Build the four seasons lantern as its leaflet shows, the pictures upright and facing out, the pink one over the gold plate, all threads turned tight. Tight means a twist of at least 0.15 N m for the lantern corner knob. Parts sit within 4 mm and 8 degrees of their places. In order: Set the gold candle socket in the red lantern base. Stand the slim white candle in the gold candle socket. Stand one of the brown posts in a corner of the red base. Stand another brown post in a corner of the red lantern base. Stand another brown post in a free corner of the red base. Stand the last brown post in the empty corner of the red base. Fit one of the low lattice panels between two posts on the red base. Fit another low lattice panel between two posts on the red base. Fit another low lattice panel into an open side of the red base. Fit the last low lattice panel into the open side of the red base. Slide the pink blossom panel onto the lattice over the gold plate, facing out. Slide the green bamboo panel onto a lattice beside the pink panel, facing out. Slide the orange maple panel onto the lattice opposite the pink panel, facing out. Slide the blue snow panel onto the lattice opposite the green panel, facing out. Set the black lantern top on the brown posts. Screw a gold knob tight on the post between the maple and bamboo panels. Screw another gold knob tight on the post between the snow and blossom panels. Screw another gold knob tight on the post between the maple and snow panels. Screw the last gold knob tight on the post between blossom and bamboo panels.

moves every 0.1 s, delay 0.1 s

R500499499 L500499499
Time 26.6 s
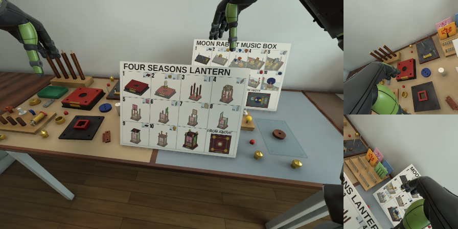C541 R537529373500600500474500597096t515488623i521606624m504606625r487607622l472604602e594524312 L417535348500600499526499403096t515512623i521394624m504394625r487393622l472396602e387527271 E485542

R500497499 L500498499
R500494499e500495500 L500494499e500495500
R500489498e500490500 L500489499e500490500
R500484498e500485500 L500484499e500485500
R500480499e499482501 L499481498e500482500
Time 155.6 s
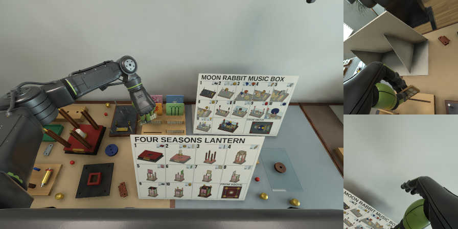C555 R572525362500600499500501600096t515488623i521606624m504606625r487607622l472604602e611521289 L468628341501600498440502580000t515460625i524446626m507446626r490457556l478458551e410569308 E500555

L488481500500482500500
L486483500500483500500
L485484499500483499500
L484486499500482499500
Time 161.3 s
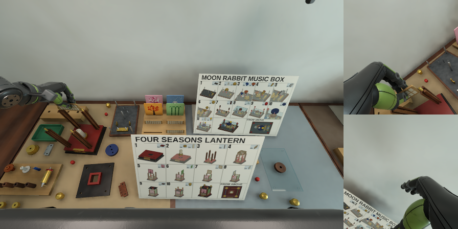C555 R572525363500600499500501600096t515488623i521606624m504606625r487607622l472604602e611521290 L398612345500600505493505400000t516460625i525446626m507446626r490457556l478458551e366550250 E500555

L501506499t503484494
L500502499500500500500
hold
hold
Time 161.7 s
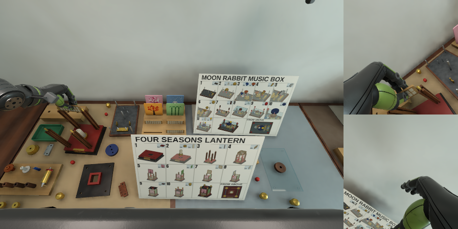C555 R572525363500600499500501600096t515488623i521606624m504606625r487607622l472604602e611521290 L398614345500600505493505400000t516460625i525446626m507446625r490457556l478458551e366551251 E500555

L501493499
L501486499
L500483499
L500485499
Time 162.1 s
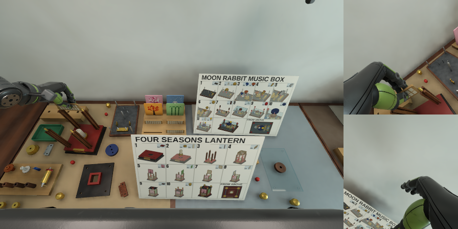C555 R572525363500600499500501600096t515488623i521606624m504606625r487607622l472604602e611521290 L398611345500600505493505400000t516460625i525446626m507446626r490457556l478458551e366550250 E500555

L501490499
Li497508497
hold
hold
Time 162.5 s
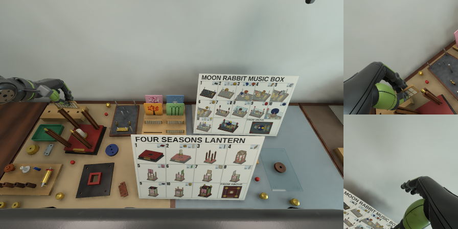C555 R572525363500600499500501600096t515488623i521606624m504606625r487607622l472604602e611521290 L398608345500600505493505400000t516460625i524446626m507447626r490457556l478458551e366550250 E500555

L500502499500501499500
L499506499500502497500
L499508499500502496500
L499506500501502496500
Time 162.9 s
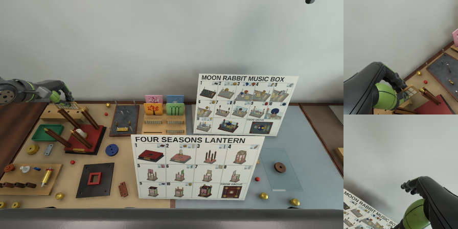C555 R572525363500600499500501600096t515488623i521606624m504606625r487607622l472604602e611521290 L398610345504600505491505401000t516460625i524445626m507447626r490457556l478458551e366550249 E500555

L499503500
hold
hold
L501499498
hold
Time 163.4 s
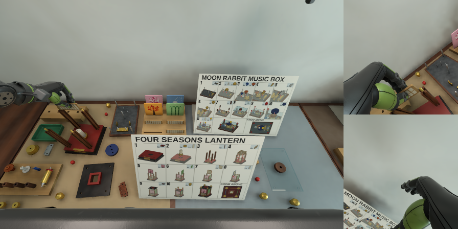C555 R572525363500600499500501600096t515488623i521606624m504606625r487607622l472604602e611521290 L398611346506600506490506401000t516460625i524445626m507447626r490457556l478458551e366550249 E500555

L501499499500501500500
L501499499500502500500
L501498498500502500500t501484494
L501498498500502500500
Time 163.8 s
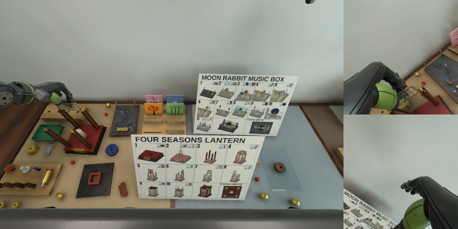C555 R572525363500600499500501600096t515488623i521606624m504606625r487607622l472604602e611521290 L398611345506600505488506401000t516460625i524445626m507447626r490457556l478458551e366550249 E500555

hold
hold
L501499499
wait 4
L501499500
hold
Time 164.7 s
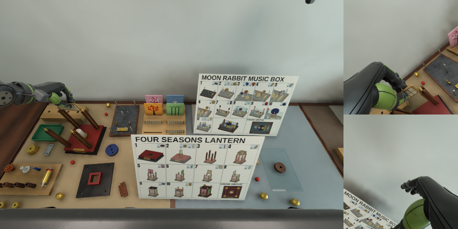C555 R572525363500600499500501600096t515488623i521606624m504606625r487607622l472604602e611521290 L398611345507600505487506401000t516460625i524446626m507447626r490457556l478458551e366550249 E500555

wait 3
L500499499
L500500499
L500505499
L501508499
L501506499
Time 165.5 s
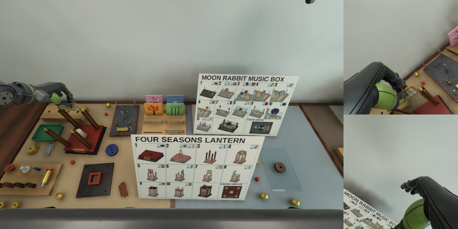C555 R572525363500600499500501600096t515488623i521606624m504606625r487607622l472604602e611521290 L398613346506600505487506401000t516460625i524446626m507447626r490457556l478458551e366550250 E500555

hold
hold
hold
L501513499499498502500
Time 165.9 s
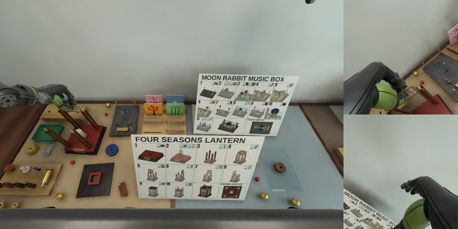C555 R572525363500600499500501600096t515488623i521606624m504606625r487607622l472604602e611521290 L398614346507600505487506401000t516460625i524446626m507447626r490457556l478458551e366551250 E500555

L501527500497496503500
L502533501496495504500
L502532501497495504500
L501534500498496503500
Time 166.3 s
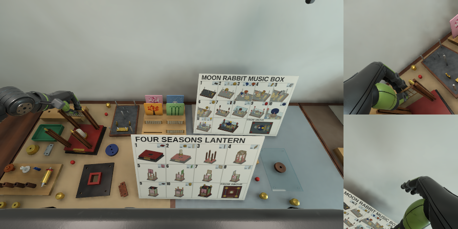C555 R572525363500600499500501600096t515488623i521606624m504606625r487607622l472604602e611521290 L398626346502600501492501400000t516460625i524446626m507447626r490457556l478458551e367554254 E500555

L500536499
L501536498
L501535498
L500530499
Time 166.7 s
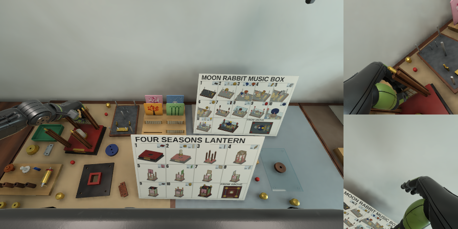C555 R572525363500600499500501600096t515488623i521606624m504606625r487607622l472604602e611521290 L398641346500600500495500400000t516460625i524446626m507446626r490457556l478458551e369559258 E500555

L500523499
L501512499
L501503499
hold
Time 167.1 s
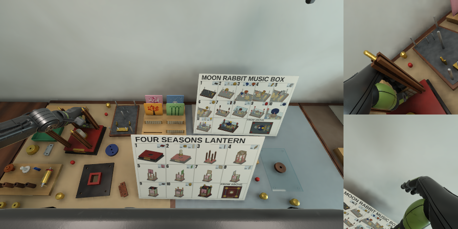C555 R572525363500600499500501600096t515488623i521606624m504606625r487607622l472604602e611521290 L398650346500600500495500400000t515460625i523446626m507446626r490457556l478458551e370564261 E500555

hold
Lt501488496i499505498m499506497
Lt500496499i500502499m500502499
Lt500501500i500499500m500499500
Lt500503500i500497500m500497500
Lt500505500i500495500m500495500
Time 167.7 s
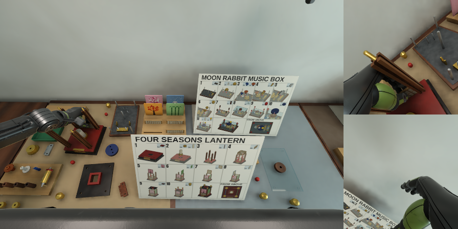C555 R572525363500600499500501600096t515488623i521606624m504606625r487607622l472604602e611521290 L398650346500600500495500400001t515461625i524445626m507445626r490457556l478458551e370564261 E500555

Lt500508499i500491499m500492499r500502504l500502504
Lt500506500i500494500m500494500r500501503l500501503
Lt500503500i500497500m500497500r500502506l501502506
Lr500501504
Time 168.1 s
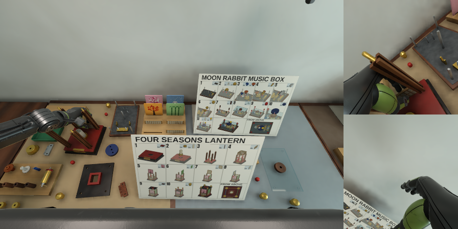C555 R572525363500600499500501600096t515488623i521606624m504606625r487607622l472604602e611521290 L398650346500600500495500400016t515468624i524437625m507438625r490458559l478460553e370564261 E500555

Li500501500r500500504l500500503
Lr500500502l500500502
Lr500500502
hold
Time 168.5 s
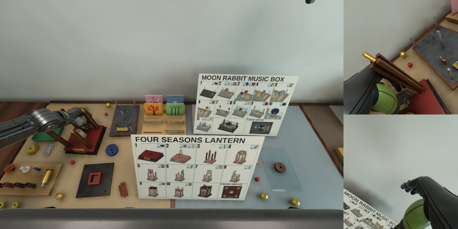C555 R572525363500600499500501600096t515488623i521606624m504606625r487607622l472604602e611521290 L398650346500600500495500400017t515469625i524438626m507437625r490459564l478461559e370564261 E500555

L500496499r500500502l501500501
L500482499r500501501
L500467500r500501501
L500460499
L501460498
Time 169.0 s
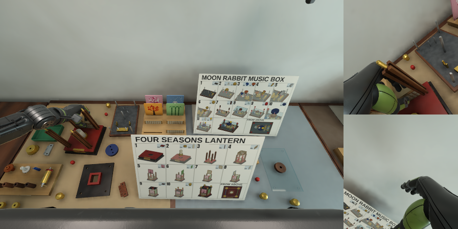C555 R572525363500600499500501600096t515488623i521606624m504606625r487607622l472604602e611521290 L398641346500600500495500400016t515469625i524438626m507437625r490460566l479461559e369559258 E500555

L501460499
L501459499
L501460499
L500460499t500501500i500499500m500499500
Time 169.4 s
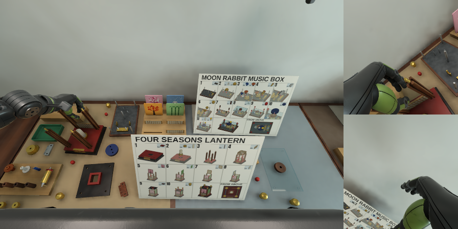C555 R572525363500600499500501600096t515488623i521606624m504606625r487607622l472604602e611521290 L398626346500600500495500400016t515469625i524438626m507437625r490460566l479461559e367555255 E500555

L499460499
L499459498
L495454496501500500500
L492450495502501500500
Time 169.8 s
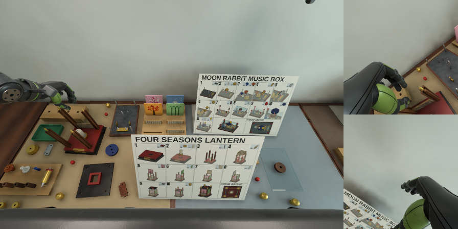C555 R572525363500600499500501600096t515488623i521606624m504606625r487607622l472604602e611521290 L397607346500600500495500400018t515470625i524437626m507436626r490460566l479461559e366550251 E500555

L487447493503501500500
L483448491503501499500
L479451490503500499500
L477454489503500500500
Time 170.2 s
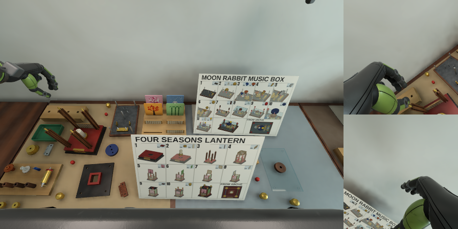C555 R572525363500600499500501600096t515488623i521606624m504606625r487607622l472604602e611521290 L391585343501600504494504400018t515470625i524437626m507436626r490460566l479461559e366546244 E500555

L479458490499500500500
L487466494494499500500
L507485502488498501500
L526503508484498501500e504508546
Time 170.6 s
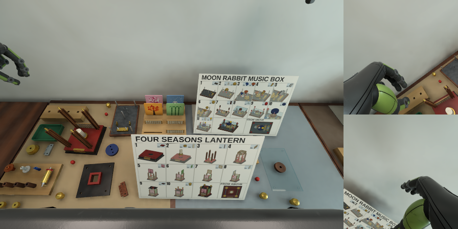C555 R572525363500600499500501600096t515488623i521606624m504606625r487607622l472604602e611521290 L384570340501600501495501400018t515470625i524437626m507436626r490460566l479461559e366546249 E500555

L541516511484498501500e507506549
L547521510486498501500e511506545
L549524506489498501500e512509539
L549525504491498501500e513507536
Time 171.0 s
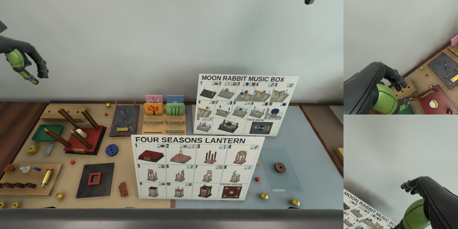C555 R572525363500600499500501600096t515488623i521606624m504606625r487607622l472604602e611521289 L401577343500598478498478402018t515470625i524437626m507436626r490460566l479461559e370549266 E500555

L548526502493499501500
L548526502494499500500
L548526501495499500500
L547526501496500500500
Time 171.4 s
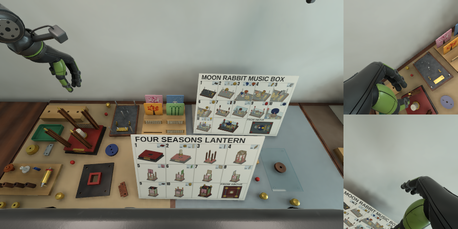C555 R572525362500600499500501600096t515488623i521606624m504606625r487607622l472604602e611521290 L421588345500595468500468405018t515470625i524437626m507436626r490460566l479461559e376553280 E500555

L547526500497500500500
L547527499498499500500
L547527498499499500500
L547527497499500500500
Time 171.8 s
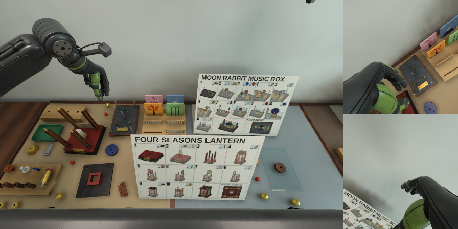C555 R572525362500600499500501600096t515488623i521606624m504606625r487607622l472604602e611521289 L441600345500593464501464407018t515470625i524437626m507436626r490460566l479461559e385559291 E500555

L547526497
L546527497e529514523
L546527497e530514521
L546528496e533516520
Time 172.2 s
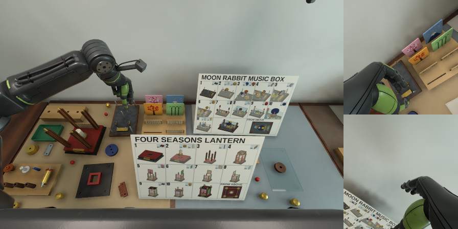C555 R572525362500600499500501600096t515488623i521606624m504606625r487607622l472604602e611521289 L461612344499593463501463407018t515470625i524437626m507436626r490460566l479461559e397566301 E500555

L545528496
L544527496
L544528496
L544529496
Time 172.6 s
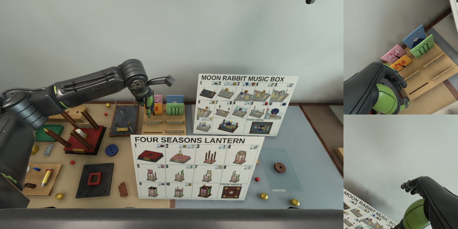C555 R572525362500600499500501600096t515488623i521606624m504606625r487607622l472604602e611521289 L480625343499593463501463407018t515470625i524437626m507436626r490460566l479461559e412574308 E500555

L542530496501500500500
L539529496502500500500
L534527496e532513503
L528524496502500499500e527510502
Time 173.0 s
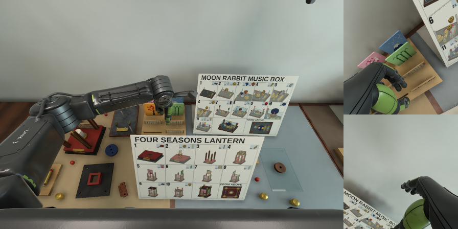C555 R572525362500600499500501600096t515488623i521606624m504606625r487607622l472604602e610521289 L498638342499593464501464407018t515470625i524437626m507436626r490460566l479461559e428581310 E500555

L520521497
L513519498
L507511499
L501503499
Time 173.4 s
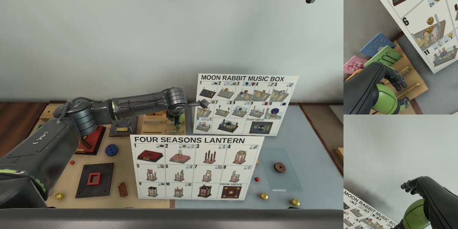C555 R571525362500600499500501600096t515488623i521606624m504606625r487607622l472604602e610521289 L506647341499594465501465406018t515470625i524437626m507436626r490460566l479461559e434584310 E500555

hold
hold
hold
hold
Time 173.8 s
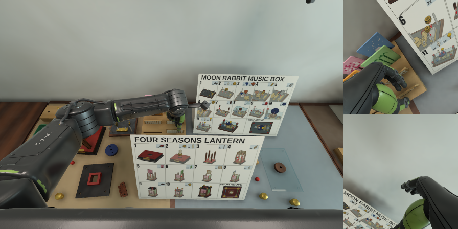C555 R571525362500600499500501600096t515488623i521606624m504606625r487607622l472604602e610521289 L507647341499594466501466406018t515470625i524437626m507436626r490460566l479461559e434584309 E500555

L498499499
hold
L498499499
hold
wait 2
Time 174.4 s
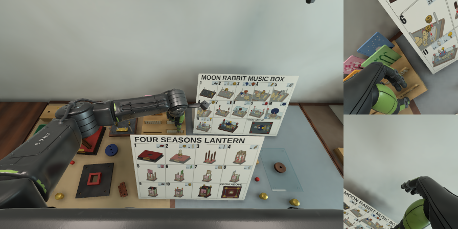C555 R571525362500600499500501600096t515488623i521606624m504606625r487607622l472604602e610521289 L506647341499594466501466406018t515470625i524437626m507436626r490460566l479461559e434584309 E500555

L499509500
L500518500
L500522499
L499520499
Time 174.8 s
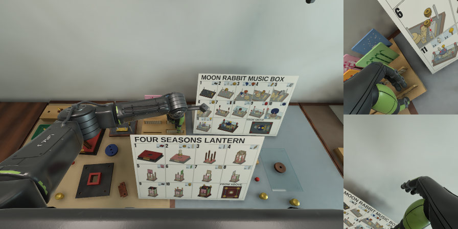C555 R571525362500600499500501600096t515488623i521606624m504606625r487607622l472604602e610521289 L506652341499594465501465406018t515470625i524437626m507436626r490460566l479461559e435586309 E500555

L499512499
hold
L499500500
Lt500494500i500506500m500505500
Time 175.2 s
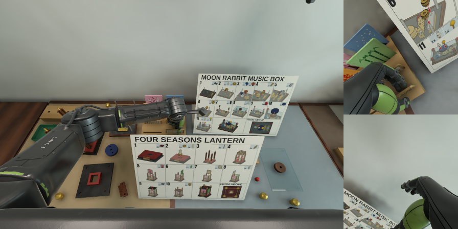C555 R571525362500600499500501600096t515488623i521606624m504606625r487607622l472604602e610521290 L506657342499594466501466406018t515470625i524437626m506437625r490460566l479461559e436589307 E500555

hold
Lt500494500i500507500m500505500
Lt500494500i500507500m500505500
Lt500495500i500507500m500505500
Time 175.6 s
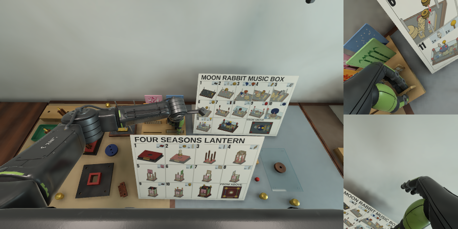C555 R571525362500600499500501600096t515488623i521606624m504606625r487607622l472604602e610521289 L506657342499594466501466406006t515464625i524444626m506443625r490460566l479461559e436589307 E500555

Lt500499500i500502499m500506500
Lt500495498i499505498m500502499
Lt501488496i498507497m499504497r500500498l500500498
Lt501482493i498507497m499505496r500500497
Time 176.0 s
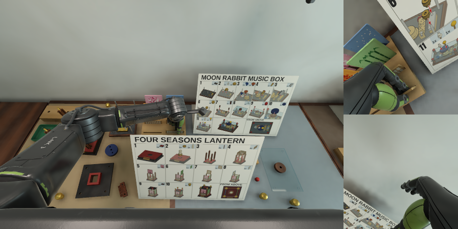C555 R571525362500600499500501600096t515488623i521606624m504606625r487607622l472604602e610521289 L506657342499594466501466406001t515463625i524448626m506446625r490460565l479461559e436589307 E500555

Lt502482493i498506497r500500497l501500497
L499498498t502483494i498507497r500500497
L499494498r500500497l501499497
L499489499r500500497
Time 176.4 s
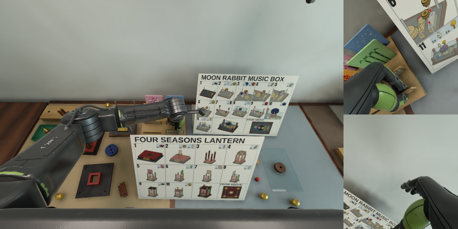C555 R571525362500600499500501600096t515488623i521606624m504606625r487607622l472604602e610521289 L506656341499594466501466406000t515462625i523448626m506447624r490460561l479461556e436588307 E500555

L499486499
L499486499i499506497r500499497l500500498
L499491499
L499496499
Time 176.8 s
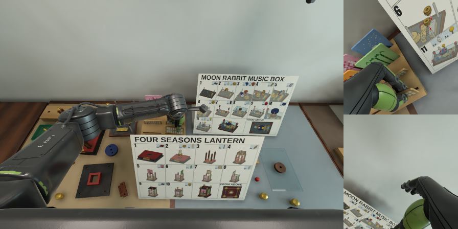C555 R571525362500600499500501600096t515488623i521606624m504606625r487607622l472604602e610521289 L506652341499594466501466406000t514462624i524449626m506446625r490459558l479460553e435587308 E500555

Lm500506497r499499498l500499498
hold
hold
Lr500498499l500499499
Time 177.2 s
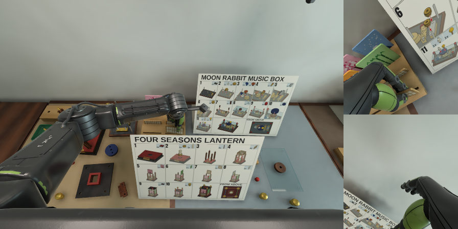C555 R571525362500600499500501600096t515488623i521606624m504606625r487607622l472604602e610521289 L506651341499594466501466406000t514462624i524450626m507446625r490459556l479459551e435587308 E500555

hold
hold
hold
hold
hold
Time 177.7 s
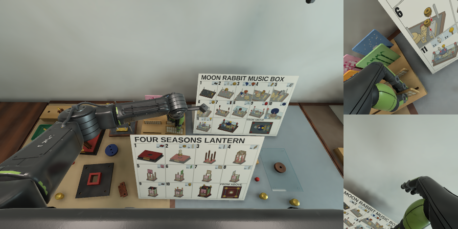C555 R571525362500600499500501600096t515488623i521606624m504606625r487607622l472604602e610521289 L506652341499594466501466406000t514462624i524450626m507446625r490457556l478458550e435587308 E500555

L499496499
L497483499501495500500
L493469499502490500500e494487506
L486460499503486500500t504484494
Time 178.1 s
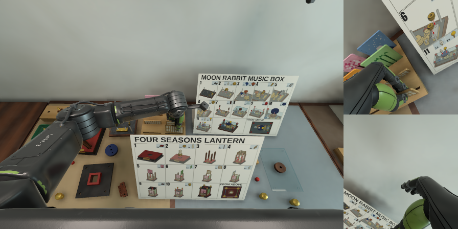C555 R571525362500600499500501600096t515488623i521606624m504606625r487607622l472604602e610521289 L505645341502594467507467406000t514462624i524449626m507446625r490457556l478458550e433584309 E500555

L479457499503484500500
L472460498502484501500
L466463498502484501500
L461468497502484501500e472487498
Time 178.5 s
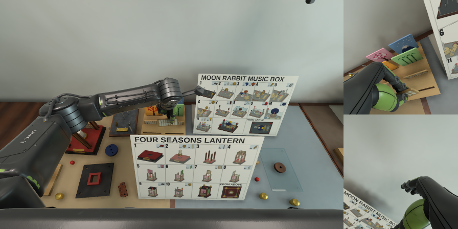C555 R571525362500600499500501600096t515488623i521606624m504606625r487607622l472604602e610521289 L495628341508596472530471409000t514462624i524449626m507446625r490457556l478458550e424579310 E500555

L457472498502483501500e470488495
L455477497502484501500e469489492
L454480498502484502500e467479493
L453483497502484502500e465469493
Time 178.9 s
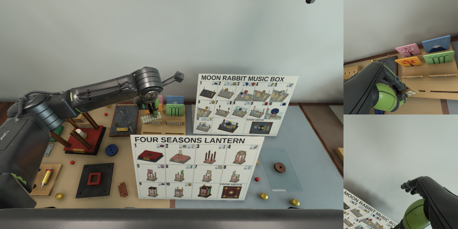C555 R572525362500600499500501600096t515488623i521606624m504606625r487607622l472604602e611521289 L476618341513597479552475418000t514462624i524449626m507446625r490457556l478458550e410572307 E500555

L452485497502484502500e465473489
L452487497501484502500e468477486
L451488497501483502500e471480484
L452489498502484502500e472486481
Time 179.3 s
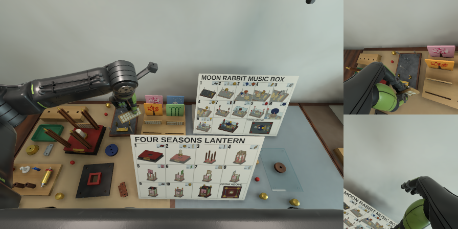C555 R572525362500600499500501600096t515488623i521606624m504606625r487607622l472604602e611521289 L458613340515598484569479430000t514462624i524449626m507446625r490457556l478458550e399564303 E500555

L452490498501484502500t505484495i499504498e474491479
L452490497501484502500
L451489497501484503500
L452490497501484503500
